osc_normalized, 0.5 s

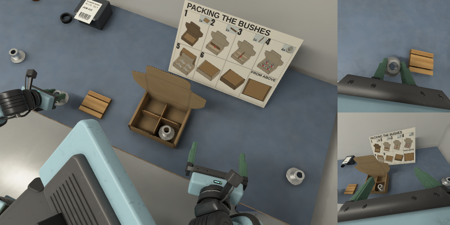R 465 -269 339, 85 15 -51, 17 -99 -1, 110. L 502 340 86, 56 -2 -83, -2 -100 1, 35. Base. Camera 298 -208 990, 31 14 -94, 40 -92 0

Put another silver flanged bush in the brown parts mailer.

[0.000, 0.000, 0.000, 0.000, 0.000, 0.000, -1.00, 0.188, -0.596, 0.198, -0.001, 0.000, -0.017, 1.00, 0.000, 0.000, 0.000]
